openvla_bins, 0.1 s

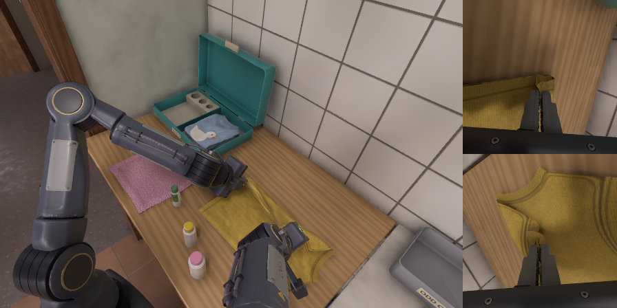R 147 224 654, 42 27 87, -75 65 16, 3. L 34 84 816, 46 21 86, 56 -82 -9, 2. Base. Camera 670, 3 -71 -71

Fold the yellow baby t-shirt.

128 129 129 129 129 129 8 128 128 128 128 128 128 8 128 128 128
